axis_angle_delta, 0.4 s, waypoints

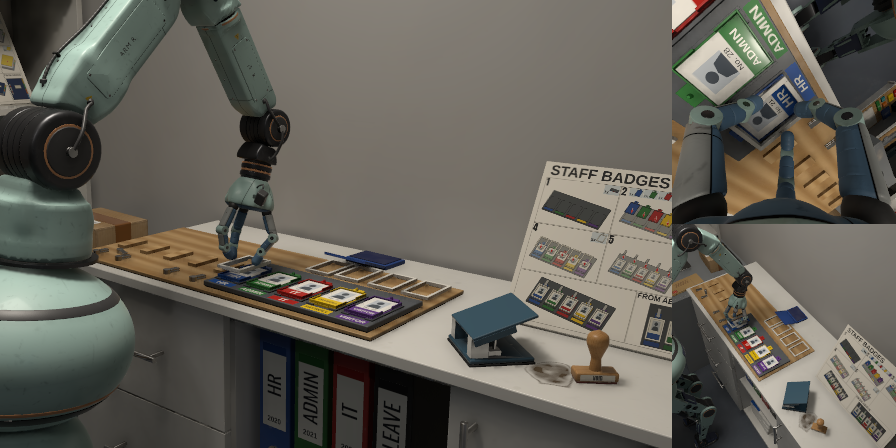R 360 -22 65, -29 0 -96, -40 91 13, 44, tips 0 -35 146, 19 11 143, -26 20 146. Base. Camera -708 -1054 477, 78 58 -23, 60 -80 2

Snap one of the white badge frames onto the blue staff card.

position: -0.1 0.0 -0.5; rotation: 0.75 0.37 -0.56 1.8; gripper: 2.9; thumb: 0.0 0.8 -0.2; index: -0.1 0.0 0.0; middle: 0.7 -1.0 -0.3
base: 0.0 0.0 0.0
